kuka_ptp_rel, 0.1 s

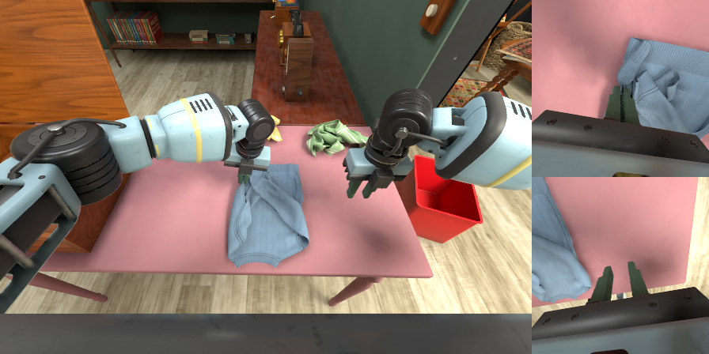R joints 102 48 -80 111 -98 92 -117, 468 -217 115, -1 1 -100, -1 -100 -1, 26. L joints 106 8 -97 67 78 -89 60, 565 66 38, 0 20 -98, -1 -98 -20, 3. Torso joints 416. Base. Head 0 52. Camera 184 0 536, 62 0 -79, 0 -100 0

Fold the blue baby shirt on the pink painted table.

L: PTP_REL {A1 0.02, A2 -1.24, A3 -0.43, A4 -1.36, A5 -0.20, A6 -0.80, A7 -0.03}
L: GRIP(0.6)
